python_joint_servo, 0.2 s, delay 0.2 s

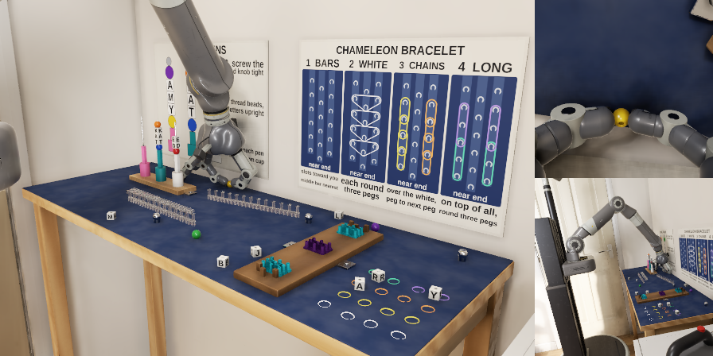R joints -2 50 0 95 7 21 -110, 724 48 7, 30 8 -95, -11 99 5, 10, tips 0 -20 158, 30 124 157, 0 14 161, -30 125 157. Torso joints 761. Base. Camera -156 -706 336, 78 57 -26, 59 -81 0
arm.servo_j([-0.037, 0.870, 0.008, 1.651, 0.115, 0.369, -1.914])
arm.gripper.move(0.010)
arm.move_thumb(0.000, -0.020, 0.158)
arm.move_index(0.030, 0.124, 0.157)
arm.move_middle(0.000, 0.014, 0.161)
arm.move_ring(-0.030, 0.125, 0.157)
torso.move(0.761)
base.move(0.000, 0.000, 0.000)

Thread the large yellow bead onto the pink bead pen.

arm.servo_j([-0.040, 0.853, 0.004, 1.656, 0.109, 0.382, -1.912])
arm.gripper.move(0.000)
arm.move_thumb(0.000, -0.016, 0.157)
arm.move_index(0.030, 0.113, 0.166)
arm.move_middle(0.000, 0.008, 0.158)
arm.move_ring(-0.030, 0.111, 0.167)
